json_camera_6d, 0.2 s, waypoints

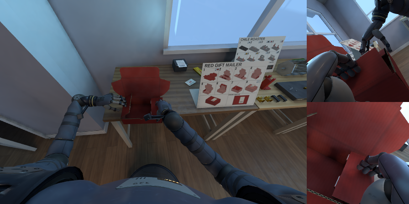R 25 61 621, -21 41 89, 0 -91 42, 86, tips 15 -4 124, 21 97 125, 4 97 125, -12 98 121, -27 97 106. L -198 34 626, 68 40 62, -73 47 50, 59, tips 15 -10 125, 22 -84 125, 4 -84 125, -13 -85 122, -26 -83 111. Base. Head 5 52. Camera 1404, 0 -62 -79
{"right": {"position": [0.025, 0.061, 0.621], "rotation": [-0.978, -0.092, -0.188, 0.005, -0.908, 0.419], "gripper": 0.086, "thumb": [0.015, -0.004, 0.124], "index": [0.021, 0.097, 0.125], "middle": [0.004, 0.097, 0.125], "ring": [-0.012, 0.098, 0.121], "little": [-0.027, 0.097, 0.106]}, "left": {"position": [-0.198, 0.034, 0.626], "rotation": [0.088, 0.786, -0.612, -0.732, 0.467, 0.495], "gripper": 0.059, "thumb": [0.015, -0.010, 0.125], "index": [0.022, -0.084, 0.125], "middle": [0.004, -0.084, 0.125], "ring": [-0.013, -0.085, 0.122], "little": [-0.026, -0.083, 0.111]}, "base": [0.000, 0.000, 0.000], "head": [0.088, 0.906]}

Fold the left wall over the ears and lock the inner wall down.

{"right": {"position": [0.024, 0.073, 0.631], "rotation": [-0.977, -0.101, -0.188, 0.001, -0.882, 0.471], "gripper": 0.071, "thumb": [0.015, -0.004, 0.124], "index": [0.021, 0.097, 0.125], "middle": [0.003, 0.085, 0.127], "ring": [-0.013, 0.095, 0.122], "little": [-0.027, 0.098, 0.106]}, "left": {"position": [-0.181, 0.038, 0.644], "rotation": [0.071, 0.785, -0.615, -0.779, 0.429, 0.458], "gripper": 0.060, "thumb": [0.015, -0.010, 0.125], "index": [0.021, -0.087, 0.125], "middle": [0.004, -0.084, 0.125], "ring": [-0.013, -0.085, 0.122], "little": [-0.027, -0.086, 0.109]}, "base": [0.000, 0.000, 0.000], "head": [0.087, 0.905]}
